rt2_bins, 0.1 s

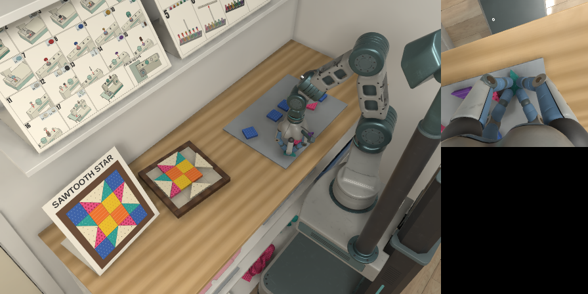R 363 -90 37, 0 0 -100, 89 46 0, 16, tips 0 -17 159, 18 0 159, 0 17 159, -18 0 158. Base. Camera -102 852 1229, 43 -49 -76, -76 -65 -1

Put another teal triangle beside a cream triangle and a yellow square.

0 128 128 128 128 128 128 253 128 129 128 127 128 127 128 127 127 129 128 128 128 128 128
